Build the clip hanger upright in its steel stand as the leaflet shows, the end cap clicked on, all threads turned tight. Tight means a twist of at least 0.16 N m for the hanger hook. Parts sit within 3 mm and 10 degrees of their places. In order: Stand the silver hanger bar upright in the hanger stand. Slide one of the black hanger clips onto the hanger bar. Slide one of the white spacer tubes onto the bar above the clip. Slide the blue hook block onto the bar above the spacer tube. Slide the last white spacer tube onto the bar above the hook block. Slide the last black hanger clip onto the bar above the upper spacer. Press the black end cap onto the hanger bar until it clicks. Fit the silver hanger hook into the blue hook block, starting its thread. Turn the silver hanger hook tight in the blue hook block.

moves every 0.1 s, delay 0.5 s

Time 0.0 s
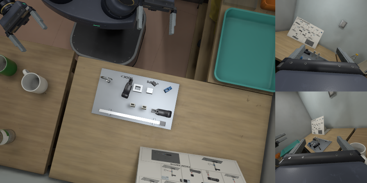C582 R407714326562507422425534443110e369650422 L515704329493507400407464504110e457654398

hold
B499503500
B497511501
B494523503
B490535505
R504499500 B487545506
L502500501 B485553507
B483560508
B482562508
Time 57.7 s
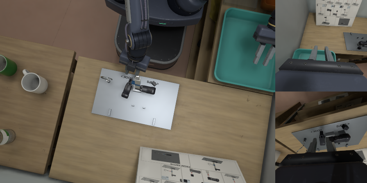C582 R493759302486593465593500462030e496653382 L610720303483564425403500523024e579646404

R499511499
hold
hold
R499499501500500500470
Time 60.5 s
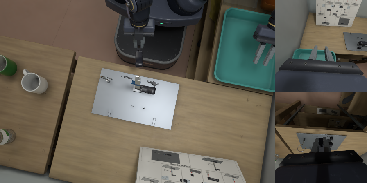C582 R501740328501593463600500502014e476645410 L610720303483564425403500523024e579647404

R500460479500471500500
R499466472500471500500
R496473463500471500500
R494479459499472500500
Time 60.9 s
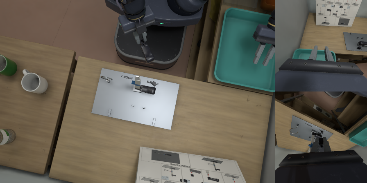C582 R503718326516593466591500542014e458646413 L610720303483564425403501523024e579647404

R492483456499472500500
R492485458499474500500
R493488465499479500500e515516450
R495491475500485500500e511515461
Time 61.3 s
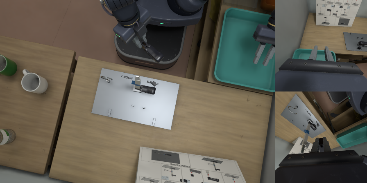C582 R503702316528593476566500575014e461645407 L610720303483564425403501523024e579647404

R497495488500492500500
hold
hold
hold
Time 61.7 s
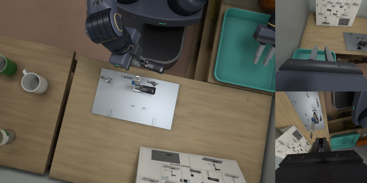C582 R499695298535593488532500595014e470649385 L610720303483564425403501523024e579647404

hold
hold
R500500501
hold
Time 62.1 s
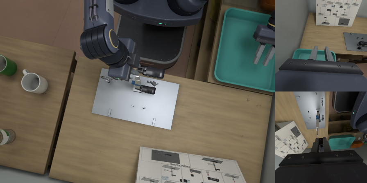C582 R498693293536593492522500598014e473653375 L610720303483564425403501523024e579647404

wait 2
R497502498
R495505494
R494506492
R494505494499500499500
R496505497
R498506500
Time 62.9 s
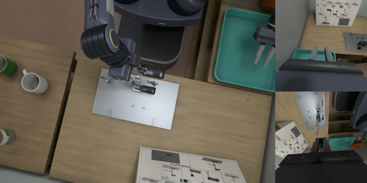C582 R499693293536593492522500597014e473653375 L610720302483564425403501523024e579647404

R500506501
R500505501
R499505501
R499505501
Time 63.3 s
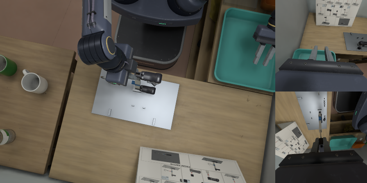C582 R496696290537593491522500597014e473654372 L610720302483564425403500523024e579647404

hold
hold
hold
R500508502
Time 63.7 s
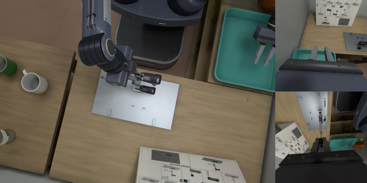C582 R496698290537593491522500597014e472654372 L610720303483564425403501523024e579647404

R500517502
R499519501
R499517501
R499512501
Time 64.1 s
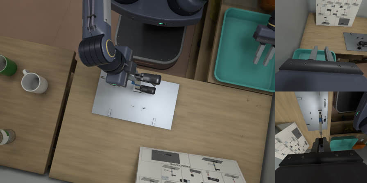C582 R496700290537593491522500597014e472654372 L610720303483564425403501523024e579647404

R500506501500500500512
R499502502
hold
R499499501
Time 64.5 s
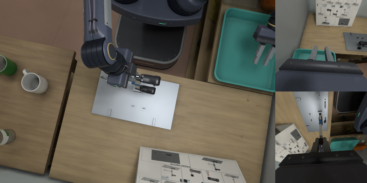C582 R496706289537593491522500597014e472654373 L610720303483564425403501523024e579647404

hold
hold
hold
hold
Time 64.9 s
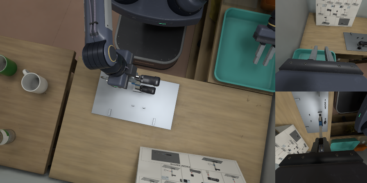C582 R496709290537593492522500597015e472654373 L610720303483564425403501523024e579647404

R495487502
R489474505500500500510
R483468517499499502500
R481470530499497503500e492489527
R481475542499496504500
R482483548498495507500
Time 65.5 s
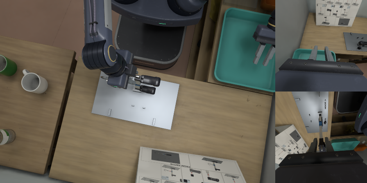C582 R496709290537593492522500597026e472654373 L610720303483564425403501523024e579647404

R491504546496491513500
R502524540495486518500
R513539527494484521500
R519545514493484521500
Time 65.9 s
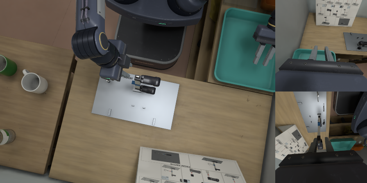C582 R490698296535593491521501598030e469651379 L610720302483564425403500523024e579647404

R522548508494484520500
R523549507494484521500
R522547503493485520500e534500495
R524547499493484521500
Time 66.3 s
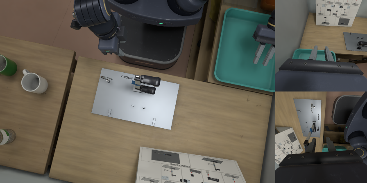C582 R487699314520597490507509599036e463646397 L609720303483564425403501523024e579647404

R524545492493484521500
R524544485493484521500
R525541477493484520500
R525538473493484520500
